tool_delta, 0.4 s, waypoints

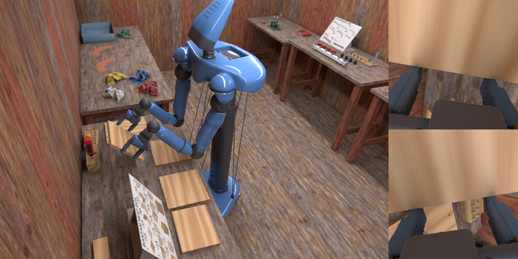R -446 1121 1522, -67 71 -20, -68 -70 -22, 80. L -363 1120 1264, -66 71 -24, 68 70 22, 80. Base. Camera 1300, 1 60 80, 100 -2 0

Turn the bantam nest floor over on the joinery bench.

R507491508499503500500 L508510508501503500499 B500500500
